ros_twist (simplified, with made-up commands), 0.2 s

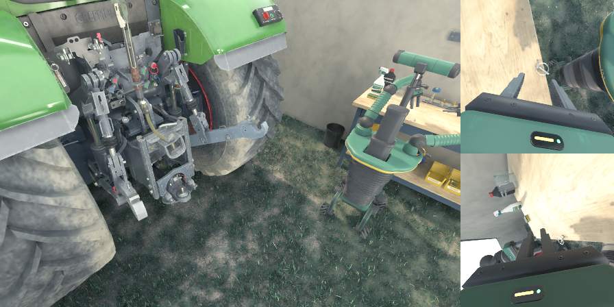R 580 -251 154, 27 87 -41, -23 -35 -91, 17. L 522 -41 124, -10 -34 -94, -90 43 -6, 61. Base. Camera -2114 -213 1249, 57 53 -63, 68 -73 0

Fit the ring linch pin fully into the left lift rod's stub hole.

right_twist: {linear: {x: 0.000, y: 0.000, z: 0.000}, angular: {x: 0.00, y: 0.00, z: 0.00}}
right_gripper: {position: 0.017}
left_twist: {linear: {x: -0.039, y: -0.051, z: -0.046}, angular: {x: 0.43, y: -0.19, z: -0.50}}
left_gripper: {position: 0.066}
cmd_vel: {linear: {x: 0.000, y: 0.000}, angular: {z: 0.00}}
